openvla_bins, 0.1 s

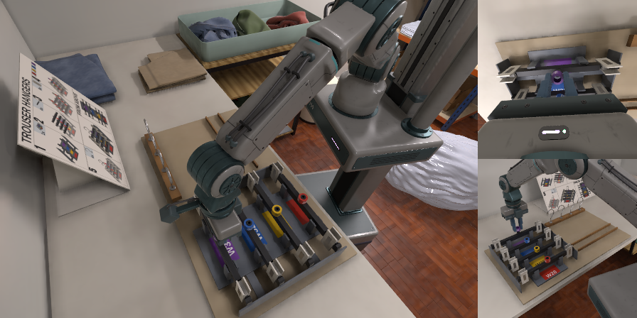R -44 164 567, -4 66 75, -47 -67 57, 23. Base. Camera 647, 4 -66 -75

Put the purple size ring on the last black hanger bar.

128 129 129 128 128 128 1 128 128 128
